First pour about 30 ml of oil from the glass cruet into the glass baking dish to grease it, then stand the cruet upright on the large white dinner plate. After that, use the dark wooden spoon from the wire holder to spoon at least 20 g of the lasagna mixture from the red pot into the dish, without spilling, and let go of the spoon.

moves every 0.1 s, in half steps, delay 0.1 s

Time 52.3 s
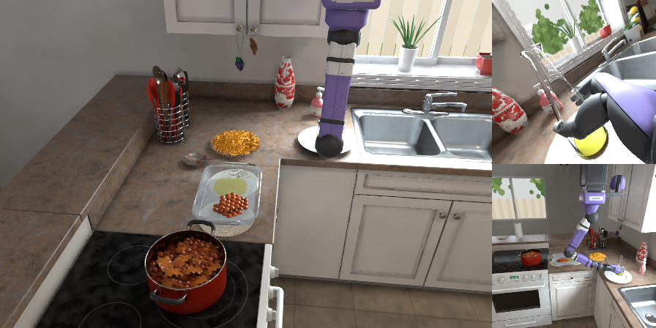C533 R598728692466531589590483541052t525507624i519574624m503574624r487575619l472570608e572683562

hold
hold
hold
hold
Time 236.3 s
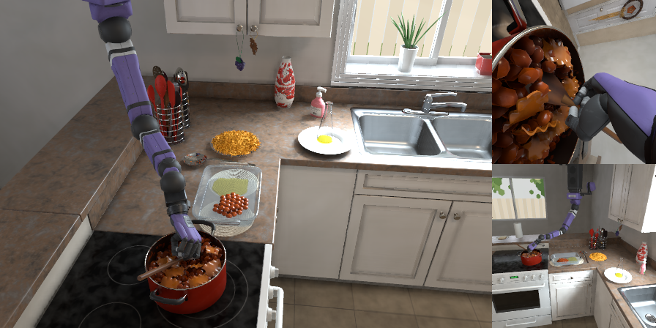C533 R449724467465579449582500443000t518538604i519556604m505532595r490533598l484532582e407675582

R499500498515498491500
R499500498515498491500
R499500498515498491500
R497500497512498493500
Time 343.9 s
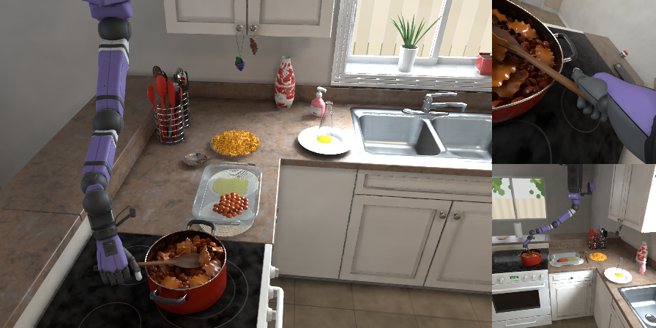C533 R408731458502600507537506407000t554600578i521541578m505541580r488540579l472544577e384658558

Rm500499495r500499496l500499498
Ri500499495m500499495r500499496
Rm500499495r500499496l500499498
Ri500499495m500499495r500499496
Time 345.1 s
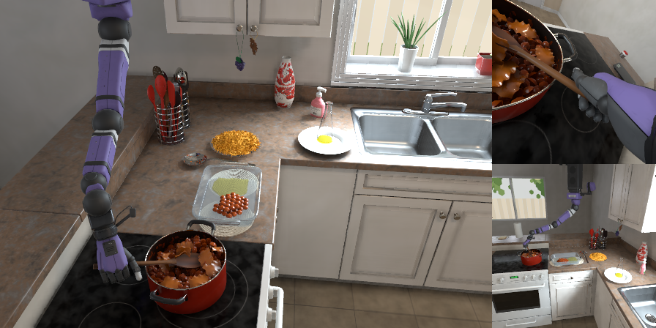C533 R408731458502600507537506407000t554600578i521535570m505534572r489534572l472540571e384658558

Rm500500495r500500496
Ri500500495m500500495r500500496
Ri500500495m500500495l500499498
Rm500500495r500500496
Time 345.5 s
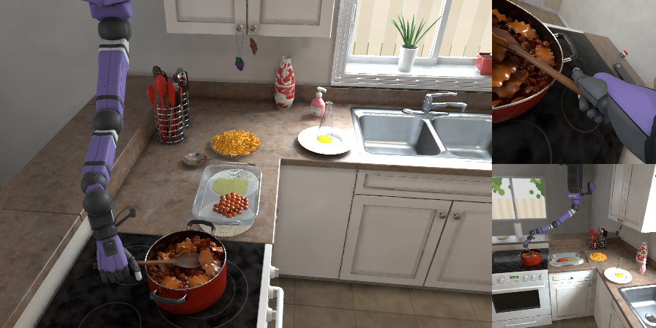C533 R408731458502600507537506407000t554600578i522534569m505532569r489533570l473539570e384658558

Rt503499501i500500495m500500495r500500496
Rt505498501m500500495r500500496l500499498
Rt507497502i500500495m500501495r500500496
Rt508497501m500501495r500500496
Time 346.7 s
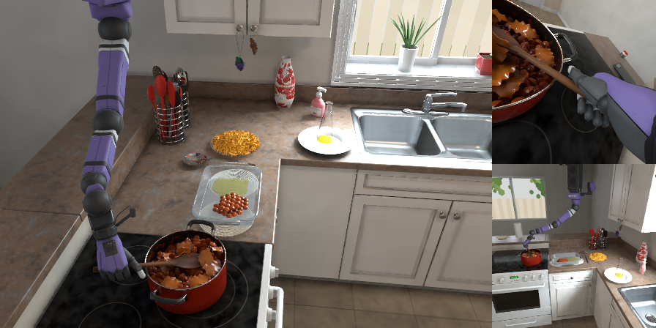C533 R408731458502600507537506407000t565596579i518532577m505529574r492526569l478530567e384658558

Ri500500497
Ri500501499
Ri499501501
Ri499502503
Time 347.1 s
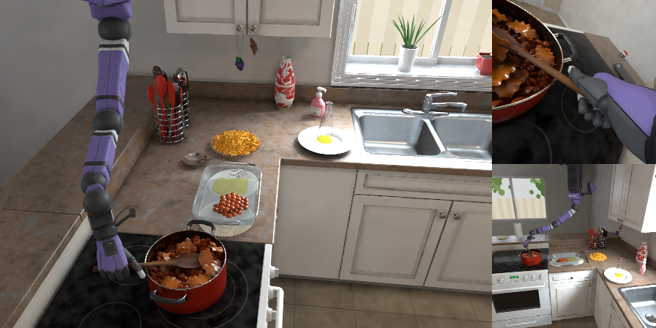C533 R408731458502600507537506408000t565596579i519531572m505529574r492526569l479528564e384658558

Ri499502503
hold
Ri500499500
Ri501499499
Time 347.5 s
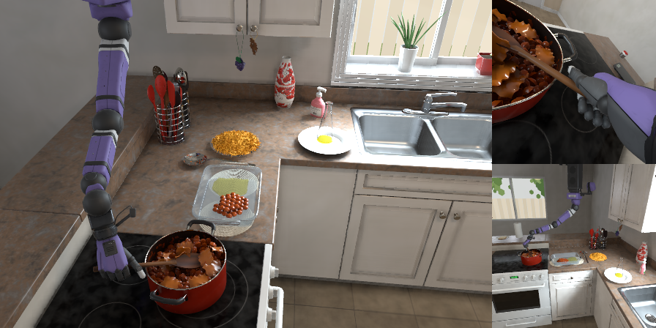C533 R408731458502600507537506408000t565596579i518533575m505529574r492526569l479528564e384658558

Ri501499498
hold
hold
hold
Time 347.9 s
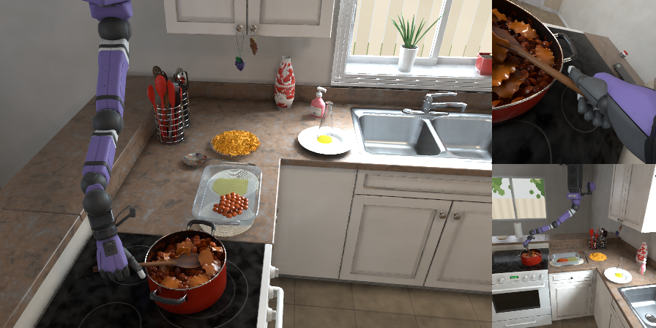C533 R408731458502600507537506408000t565596579i519532574m505529574r492526569l479528564e384658558

hold
hold
hold
hold
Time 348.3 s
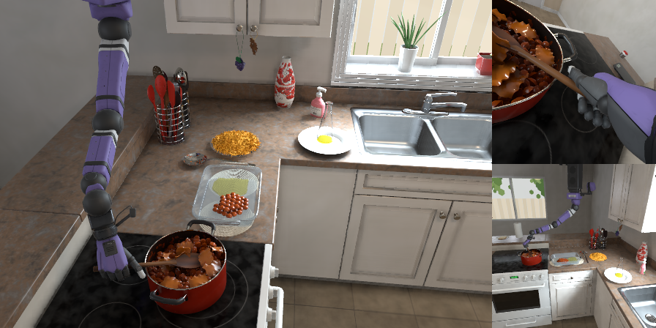C533 R408731458502600507537506407000t565596579i519532574m505529574r492526569l479528564e384658558

hold
hold
hold
hold
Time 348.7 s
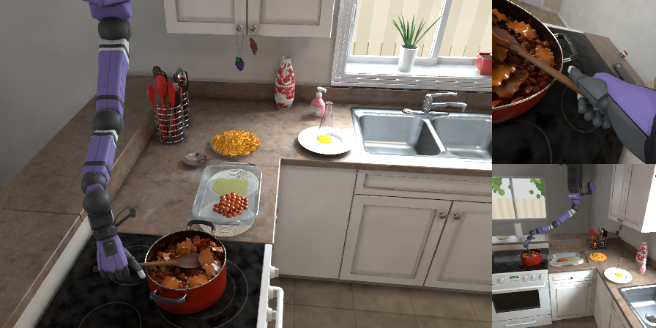C533 R408731458502600507537506407000t565596579i519532574m505529574r492526569l479528564e384658558

hold
hold
hold
hold
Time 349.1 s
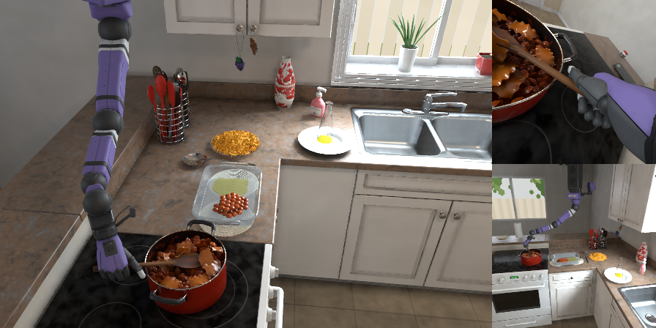C533 R408731458502600507537506407000t565596579i519532574m505529574r492526569l479528564e384658558

hold
hold
hold
hold
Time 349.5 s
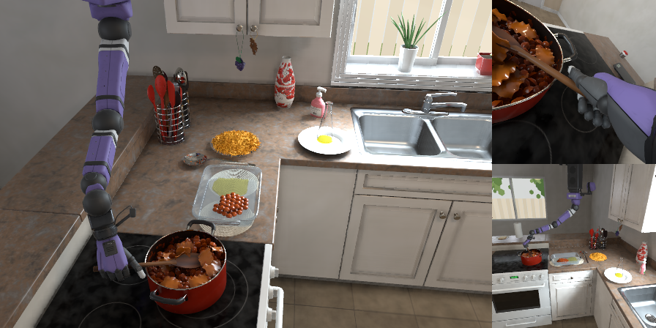C533 R408731458502600507537506407000t565596579i519532574m505529574r492526569l479528564e384658558

hold
hold
hold
hold
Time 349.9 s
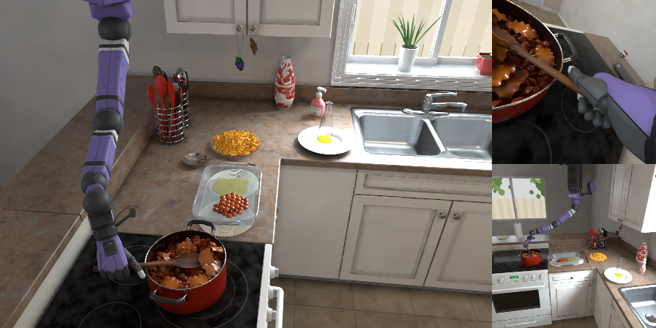C533 R408731458502600507537506407000t565596579i519532574m505529574r492526569l479528564e384658558

hold
hold
hold
hold
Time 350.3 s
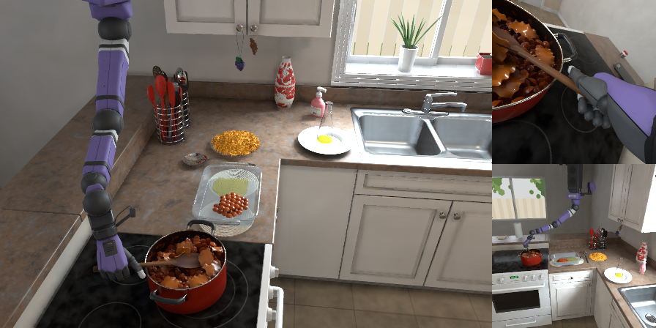C533 R408731458502600507537506407000t565596579i519532574m505529574r492526569l479528564e384658558

hold
hold
hold
hold
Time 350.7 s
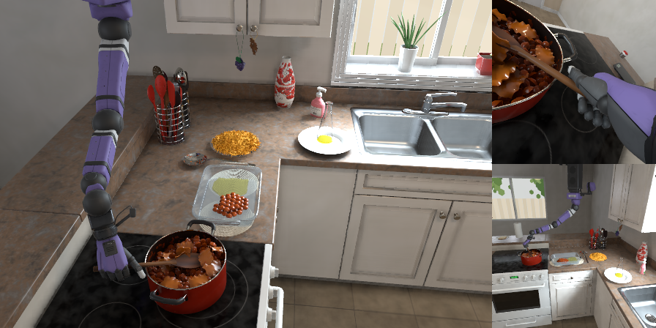C533 R408731458502600507537506407000t565596579i519532574m505529574r492526569l479528564e384658558

hold
hold
hold
hold
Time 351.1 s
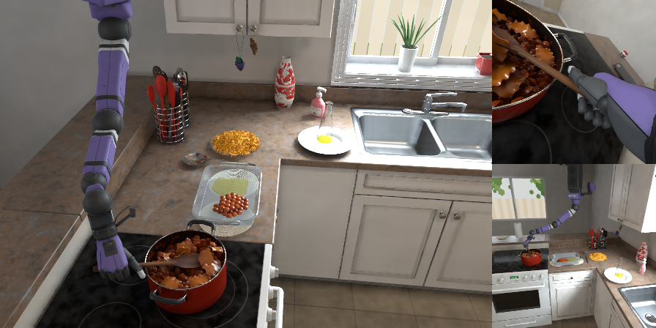C533 R408731458502600507537506407000t565596579i519532574m505529574r492526569l479528564e384658558

hold
Rt498498504
Rt497497506
Ri500499500
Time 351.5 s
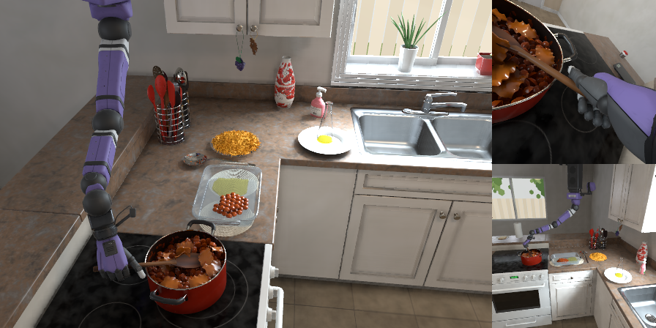C533 R408731458502600507537506407000t564595580i519532574m505529574r492526569l479528564e384658558

Rt498499503
Rt498499502i499499499
hold
Ri499500498
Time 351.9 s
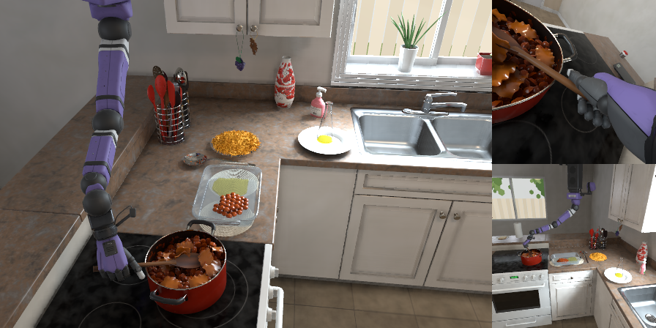C533 R408731458502600507537506407000t562593585i519531574m505529574r492526569l479528564e384658558

Ri500500498
Ri501501497
hold
hold
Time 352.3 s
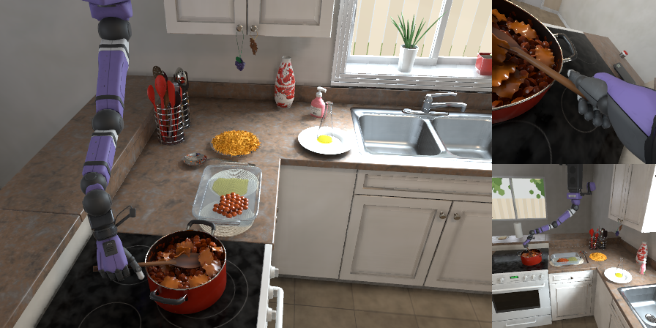C533 R408731458502600507537506407000t561593585i519531573m505529574r492526569l479528564e384658558

hold
hold
hold
hold
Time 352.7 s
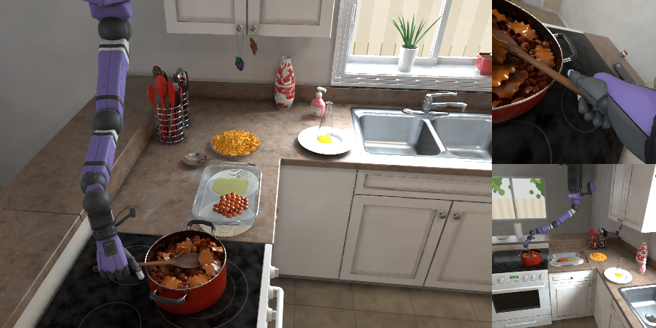C533 R408731458502600508537506407000t561593585i519531572m505529574r492526569l479528564e384658558

hold
hold
hold
hold
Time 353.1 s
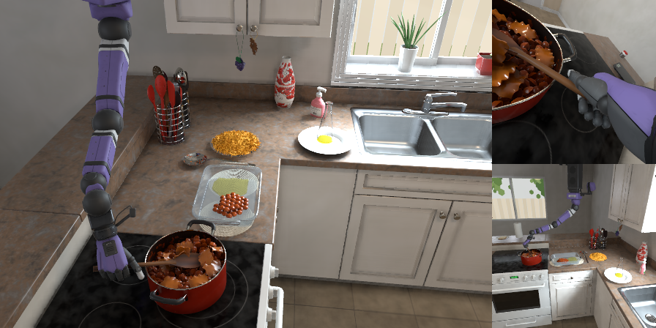C533 R408731458502600508537506407000t561593585i519531572m505529574r492526569l479528564e384658558

hold
hold
hold
hold
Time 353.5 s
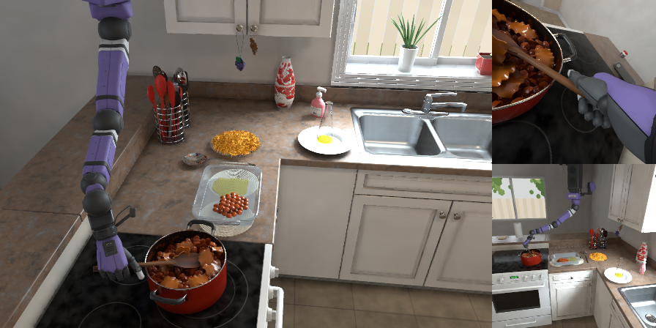C533 R408731458502600508537506407000t561593585i519531572m505529574r492526569l479528564e384658558

hold
hold
hold
hold
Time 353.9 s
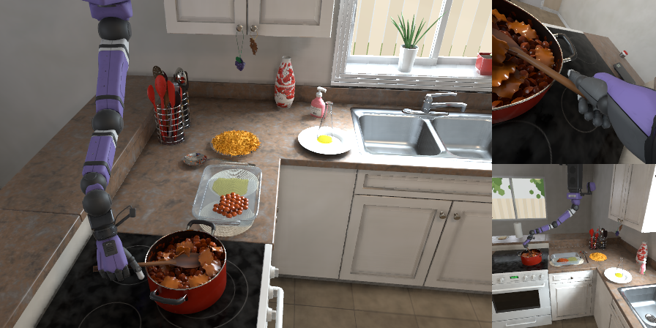C533 R408731458502600508537506407000t561593585i519531572m505529574r492526569l479528564e384658558

hold
hold
hold
R500492500500500500500
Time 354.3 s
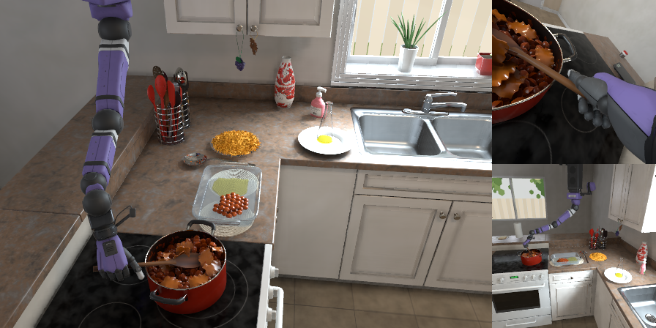C533 R408731458502600508537506407000t561593585i519532572m505529574r492526569l479528564e384658558

R500484500500500498500
R500480500501500496500
R500480502501500494500
R502478500501500494500
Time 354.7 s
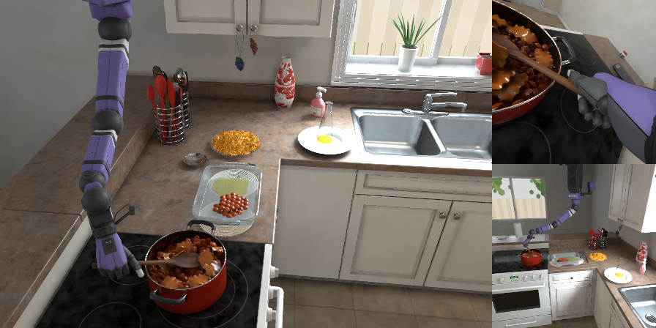C533 R408728458503600508537506407000t561593585i519532572m505529574r492526569l479528564e383659559

R500476500t499499502i500500503
R502472499503500497500t498499502i500500505
R500472500t498499503i500499505
R500470498501500496500t498499502
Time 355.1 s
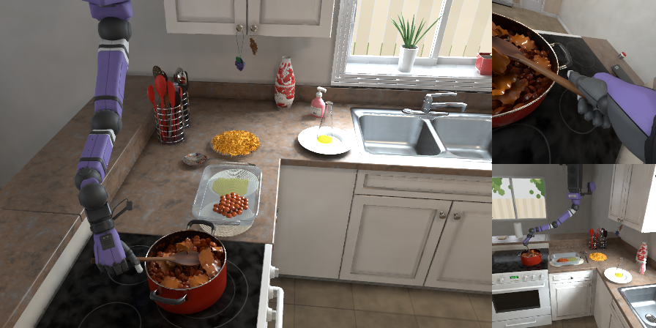C533 R409724458506599509537506407000t560592587i519532575m505529574r492526569l479528564e382659559

R502470500i499499498
R500472500501500496500i499500494
R500476500i499500493
R500484500i500500494
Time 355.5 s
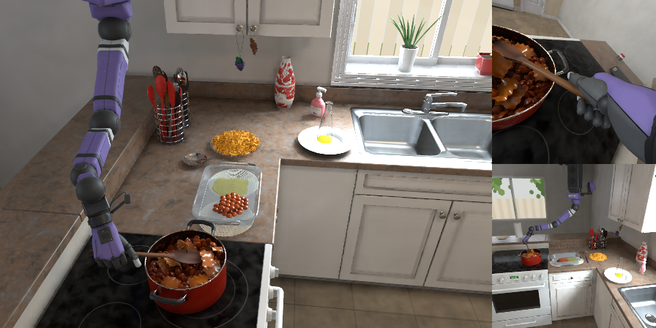C533 R409718458508599509538506407000t558591589i518531576m505529574r492526569l479528564e381659558

Rt500499501i501501494
Ri502501495
Ri502501497
Ri501501500
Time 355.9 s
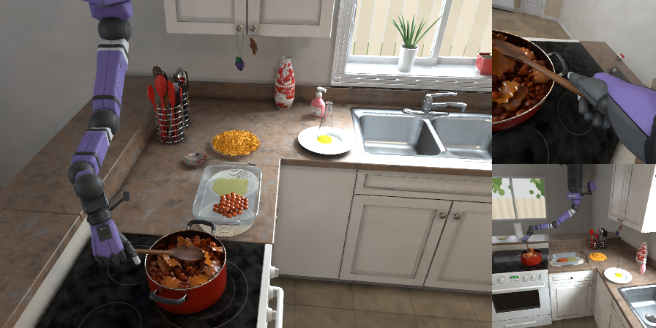C533 R409716458508599510538506407000t558592589i519531571m505529574r492526569l479528564e380658558

Ri500501502
hold
hold
Ri499499499
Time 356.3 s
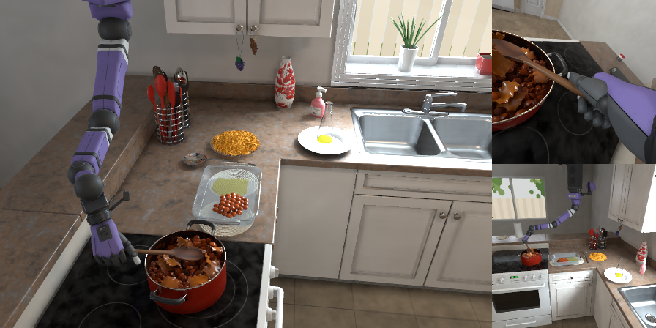C533 R409716458508599510538506407000t558591589i520532574m505529574r492526569l479528564e380658558

Ri498498498
Ri498498497
Rt499499501
Rt498499502i500500497
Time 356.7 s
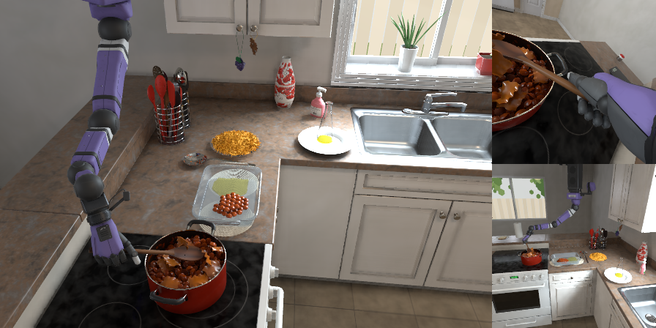C533 R409716458508599510538506407000t558591589i518531574m505529574r492526569l479528564e380658558

Rt498499503i501501497
hold
hold
Ri501501501
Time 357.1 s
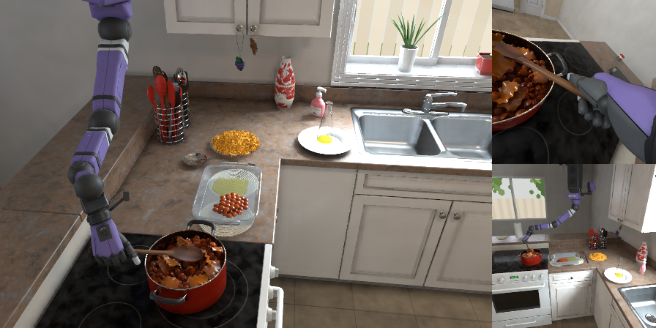C533 R409716458508599510538506407000t557590591i518531573m505529574r492526569l479528564e380658558

hold
Ri501502501
Ri501502498
Ri501501496
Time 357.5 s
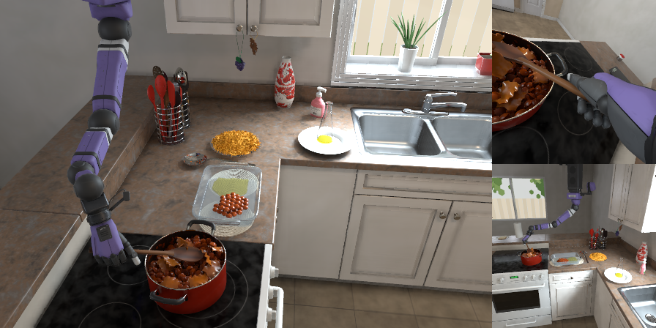C533 R409716458508599510538506407000t556590591i519532576m505529574r492526569l479528564e380658558

Ri500500494
hold
hold
hold
